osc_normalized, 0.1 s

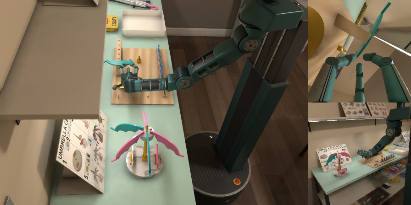R 519 -351 97, -23 -97 0, 0 0 100, 20, tips 0 -19 153, 16 9 153, -16 9 153. Base. Camera 881 903 1183, -27 -63 -72, -94 32 7

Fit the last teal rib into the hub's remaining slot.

[-0.010, -0.038, 0.001, 0.000, 0.000, 0.000, 0.72, 0.000, 0.000, 0.000, 0.000, 0.000, 0.000, 0.000, 0.000, 0.000, 0.000, 0.000, 0.000]
